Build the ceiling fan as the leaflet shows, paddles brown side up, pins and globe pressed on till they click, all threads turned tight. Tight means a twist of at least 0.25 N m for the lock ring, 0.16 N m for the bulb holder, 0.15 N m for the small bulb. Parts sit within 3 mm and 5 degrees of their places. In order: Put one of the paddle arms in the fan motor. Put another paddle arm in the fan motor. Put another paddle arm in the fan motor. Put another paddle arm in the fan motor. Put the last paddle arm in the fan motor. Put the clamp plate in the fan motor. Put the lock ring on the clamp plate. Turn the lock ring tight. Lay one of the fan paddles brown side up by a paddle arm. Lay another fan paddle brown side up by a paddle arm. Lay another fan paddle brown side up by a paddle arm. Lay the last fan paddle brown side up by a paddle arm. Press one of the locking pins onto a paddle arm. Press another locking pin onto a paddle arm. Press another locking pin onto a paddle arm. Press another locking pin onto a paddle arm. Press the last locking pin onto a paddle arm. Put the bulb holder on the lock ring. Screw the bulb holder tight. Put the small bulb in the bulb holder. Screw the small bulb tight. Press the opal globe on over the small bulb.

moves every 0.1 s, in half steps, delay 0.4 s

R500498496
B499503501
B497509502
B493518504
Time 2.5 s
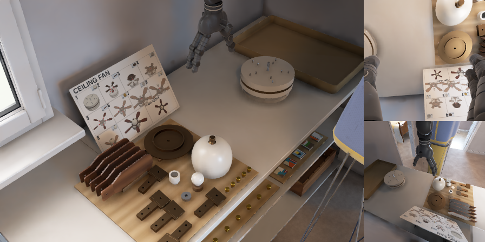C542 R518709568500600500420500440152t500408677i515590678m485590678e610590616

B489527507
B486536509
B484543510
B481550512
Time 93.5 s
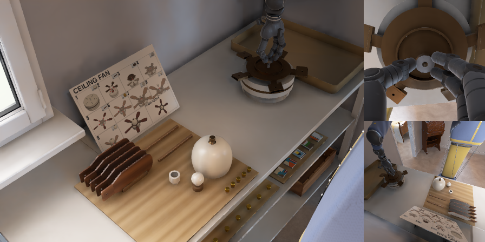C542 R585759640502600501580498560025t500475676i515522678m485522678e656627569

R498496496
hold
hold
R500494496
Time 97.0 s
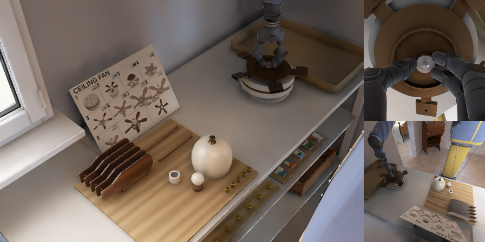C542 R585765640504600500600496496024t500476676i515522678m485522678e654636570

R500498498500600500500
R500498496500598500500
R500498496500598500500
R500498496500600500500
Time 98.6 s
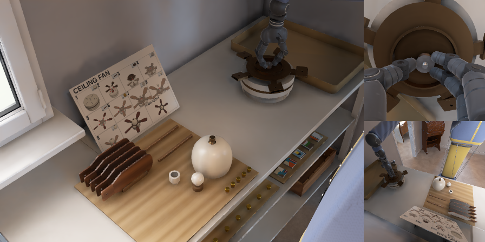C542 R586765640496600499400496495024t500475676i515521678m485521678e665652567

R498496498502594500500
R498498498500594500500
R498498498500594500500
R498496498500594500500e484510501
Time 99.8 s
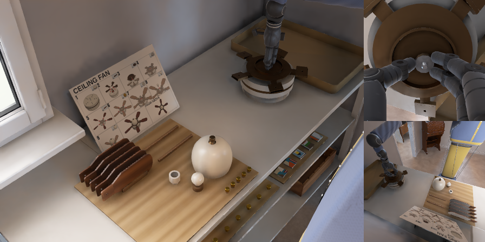C542 R585765640501600504536496593025t500473677i515521678m485521678e664659567

Rt500501500i500503500m500503500
R502494496
R502494496
hold
hold
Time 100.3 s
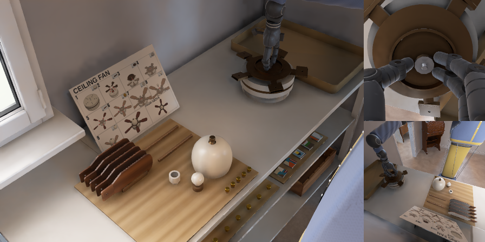C542 R585766640501600503540496592034t500470677i515526678m485526678e664659567

R502494496500470500500
R502494496500438500500
R502494496502420500500
R502496498502412500500e498492502
R502496498500410500500
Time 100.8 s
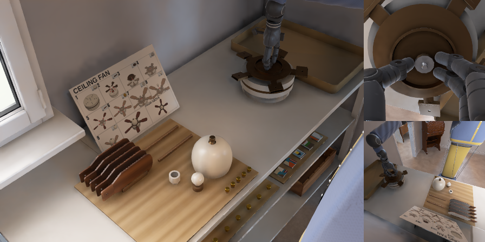C542 R585765640501600503539496592035t500471677i515528678m485528678e664659567

R500496498500408500500
R502496496500406500500e494490503
R502496496500408500500
R502496498500408502500
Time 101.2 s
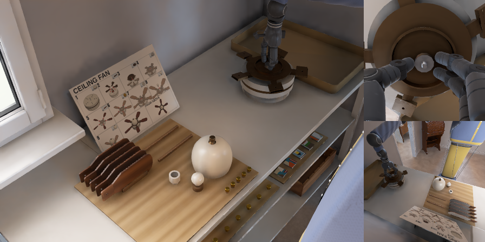C542 R586765640500600504484496599035t500471677i515528678m485528678e666657567

R500496498500408500500
R500496498500406500500e478490506
R500496498500406500500
R500494500500406500500
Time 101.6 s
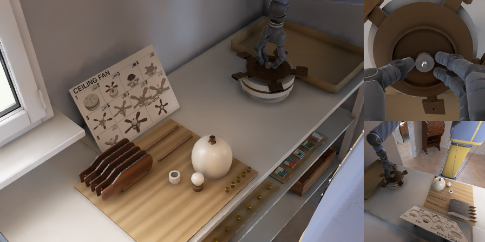C542 R586765640497600502424496565035t500471677i515528678m485528678e667654567

R500496498500408500500
R500496498502408500500e474488506
R502496498502408500500
R500494498500406500500
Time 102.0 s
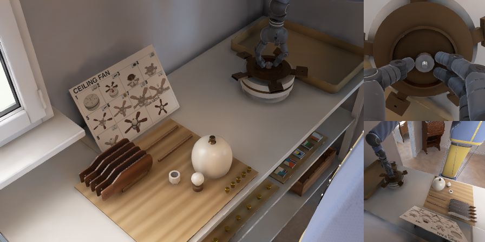C542 R586765640496600499400496500035t500471677i515528678m485528678e665652567

R500498498500404500500
R496496496500402500500
R498496496502404500500e470486507
R500496496502404500500
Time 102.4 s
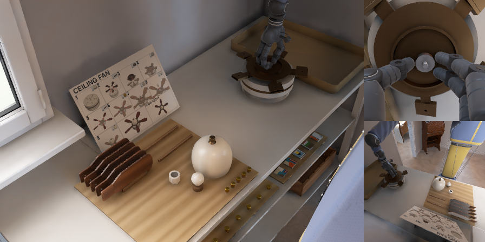C542 R586765641497600497424496435035t500471677i515528678m485528678e662649568

R500496496500404500500
R498496496500402500500
R498496496500404500500e472486504
R500496496500400500500
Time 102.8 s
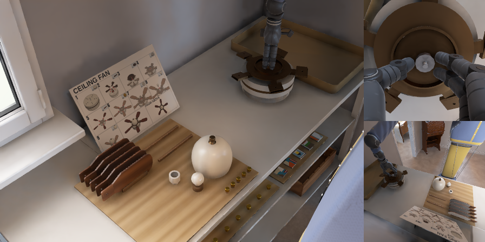C542 R585765641500600496487496401035t500471677i515528678m485528678e658645569

R500496496502400500500
R499496494502398500500
R501496494500398500500e486482503
R501496494500400500500
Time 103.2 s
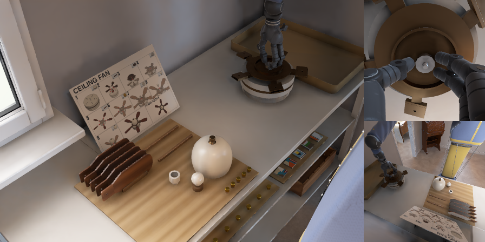C542 R585765641503600496557496418035t500471677i515528678m485528678e655641570

R500496496500400502500
R500496496500400502500
R501498494500402500500t500504500i500496500m500497500
R502498496500418500500t500506500i500494500m500495500e490486501
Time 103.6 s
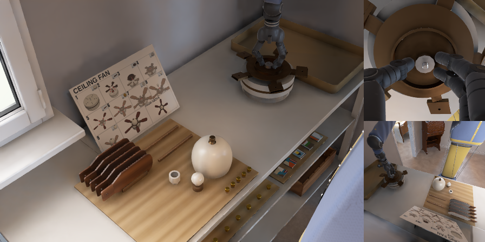C542 R585765640504600499596496472035t500471677i515528678m485528678e654637570

R502498496500440500500m500495500
R500496496500468500500t500500499i500494500m500495500
R502496496500490500500t500503499i500499500m500499500
Rt500506498i500497499m500497499
